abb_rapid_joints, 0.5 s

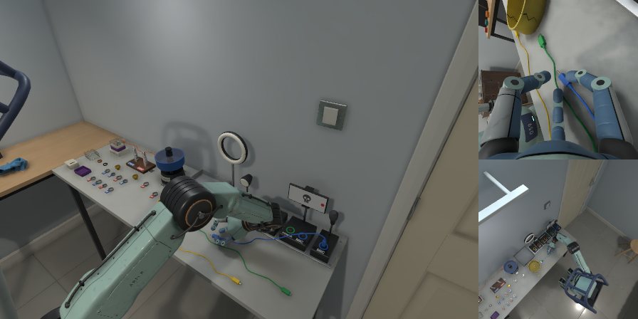R joints 15 42 82 46 83 38, 487 37 33, -19 76 -62, 15 -60 -79, 29, tips 0 -22 147, 20 11 146, -19 11 146. Torso joints 177. Base. Camera -34 -437 818, 68 49 -54, 58 -82 -1
MoveAbsJ [15.3,41.7,81.8,46.3,82.6,37.9], vmax, fine, tool0;
g_MoveTo 28.7;
Set_thumb [0.0,-22.3,146.8];
Set_index [19.5,11.2,146.4];
Set_middle [-19.4,10.9,146.1];
Set_torso [176.8];
Set_base [0.0,0.0,0.0];

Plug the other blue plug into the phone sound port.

MoveAbsJ [15.0,43.4,81.4,46.4,81.9,36.9], vmax, fine, tool0;
g_MoveTo 29.3;
Set_thumb [0.0,-22.8,146.8];
Set_index [20.1,11.7,146.4];
Set_middle [-19.7,11.1,146.2];
Set_base [0.0,0.1,0.0];
